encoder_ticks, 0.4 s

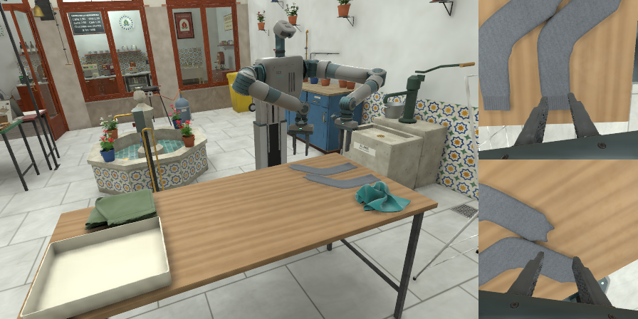R joints 94 30 -119 114 -98 64 -54, 517 -134 129, 0 0 -100, -66 -75 0, 55. L joints 83 30 -103 103 80 -75 -10, 574 120 125, 0 0 -100, -100 -9 0, 38. Torso joints 794. Base. Camera 1775 -960 728, -87 31 -39, 37 93 -7
3120,2391,693,3347,931,2776,1438,55,2996,2389,873,3219,2962,1195,1933,38,794,0,0,2048

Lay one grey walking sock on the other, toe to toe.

3099,2385,694,3318,910,2763,1482,55,2971,2378,898,3107,2976,1201,2064,48,794,0,0,2048
